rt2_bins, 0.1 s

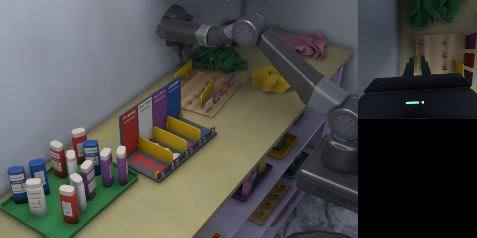R 807 -146 109, 4 -33 -94, -99 -13 1, 17. Base. Camera -291 1509 1212, 46 -68 -58, -83 -56 0

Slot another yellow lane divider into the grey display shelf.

0 128 128 126 128 128 128 215 128 128 128
